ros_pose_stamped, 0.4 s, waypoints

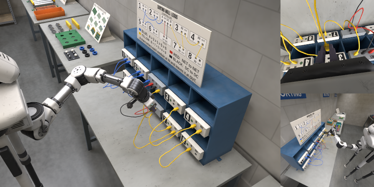R 831 -151 283, 49 3 -87, -7 100 -1, 14. Base. Camera 279 -976 1173, 39 68 -62, 87 -50 0
pose: {position: {x: 0.8311, y: -0.1513, z: 0.2828}, orientation: {x: -0.036, y: 0.967, z: 0.005, w: 0.252}}
gripper: {position: 0.0137}
base: {forward: 0.0000, left: 0.0000, turn_left: 0.000}

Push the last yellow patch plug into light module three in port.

pose: {position: {x: 0.9048, y: -0.1574, z: 0.2748}, orientation: {x: -0.001, y: 0.966, z: -0.004, w: 0.258}}
gripper: {position: 0.0005}
base: {forward: 0.0002, left: 0.0000, turn_left: 0.000}
